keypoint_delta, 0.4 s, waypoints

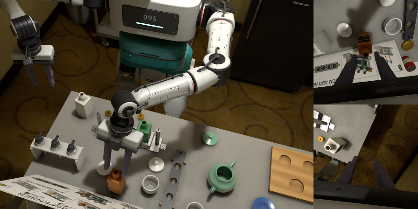R -367 929 763, 0 100 0, -100 0 -3, 48. L -82 963 444, -12 95 -30, 93 0 -37, 50. Base. Camera 1110, 4 81 59, 100 -5 0

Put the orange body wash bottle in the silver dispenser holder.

R500500500500500499500500501 L499530499499499498499499498 B499500500
